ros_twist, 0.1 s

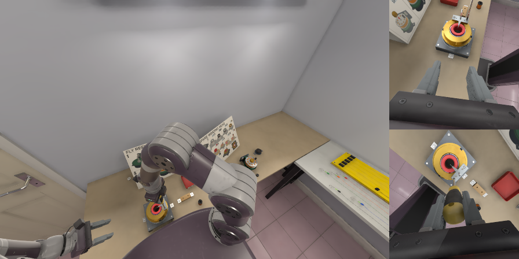R 301 16 258, 0 1 -100, 80 -60 -1, 32. L 294 262 206, 13 -69 -72, -99 -13 -5, 50. Base. Camera 15 -35 938, 65 -33 -69, -45 -89 0

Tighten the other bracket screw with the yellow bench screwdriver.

right_twist: {linear: {x: 0.000, y: 0.001, z: 0.010}, angular: {x: 0.00, y: 0.00, z: 0.00}}
right_gripper: {position: 0.000}
left_twist: {linear: {x: 0.000, y: 0.000, z: 0.000}, angular: {x: 0.00, y: 0.00, z: 0.00}}
left_gripper: {position: 0.050}
cmd_vel: {linear: {x: 0.000, y: 0.000}, angular: {z: 0.00}}
